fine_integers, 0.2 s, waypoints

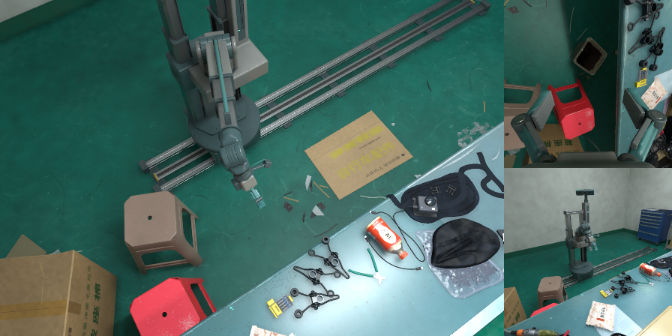R 773 -253 191, 41 9 -91, 91 -6 40, 96. Base. Camera 1262 -529 1565, -39 22 -90, 54 84 -3
77272,-25308,19070,20645,19877,5311,9598,0,0,0

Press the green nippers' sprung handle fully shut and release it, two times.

82123,-22092,18488,22623,17549,6310,9600,1,5,0
